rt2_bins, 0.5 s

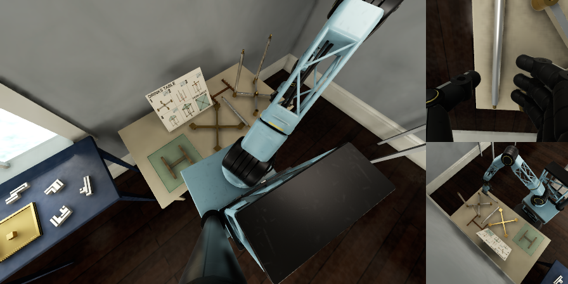R 352 -573 794, 0 0 -100, 99 17 0, 49, tips 0 -37 176, 30 36 178, 0 36 178, -30 35 178. Base. Camera -8 174 1615, 36 -20 -91, -48 -88 0

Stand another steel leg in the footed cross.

0 127 130 86 128 128 128 192 128 132 128 128 122 128 128 122 128 128 121 128 128 128 128
